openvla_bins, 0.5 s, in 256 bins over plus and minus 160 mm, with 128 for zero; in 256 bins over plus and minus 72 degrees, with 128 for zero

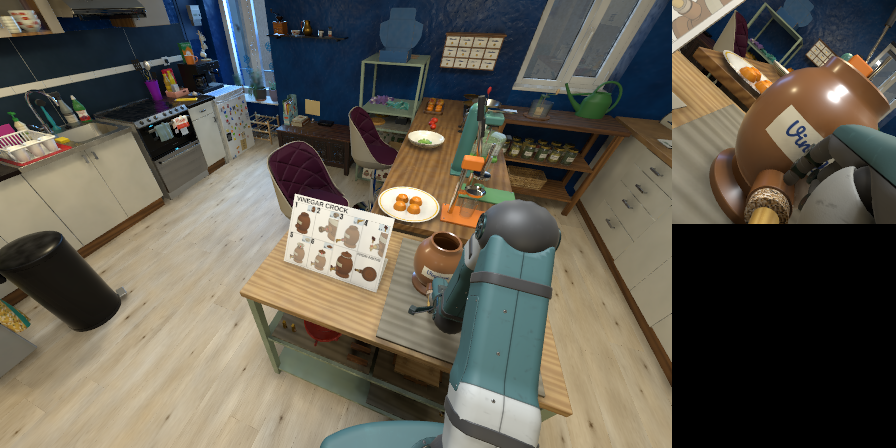R 330 247 891, 10 51 85, 34 -82 46, 55, tips 15 -3 124, 15 92 125, 6 43 74. Base. Camera 1724, 0 -76 -65

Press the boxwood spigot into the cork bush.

130 125 132 128 128 128 113 128 134 128 128 126 129 128 128 128 128 128 128
